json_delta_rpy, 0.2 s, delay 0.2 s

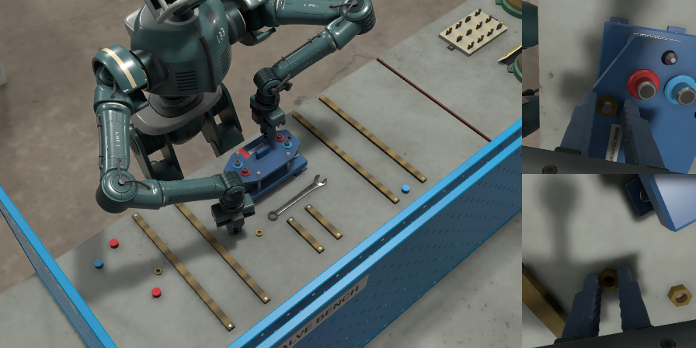R 402 -134 831, 1 0 -100, 30 95 0, 17. L 266 104 951, 0 1 -100, 100 -9 0, 25. Base. Camera 1197 -698 2364, -47 39 -80, 64 77 0

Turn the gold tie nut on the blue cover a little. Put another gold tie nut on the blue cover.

{"right": {"position": {"x": -0.1, "y": 2.1, "z": 14.3}, "rotation": {"roll": 0.0, "pitch": 0.0, "yaw": 0.8}, "grip": 0.00}, "left": {"position": {"x": 3.1, "y": 1.5, "z": 19.5}, "rotation": {"roll": 0.0, "pitch": 0.0, "yaw": 4.0}}}
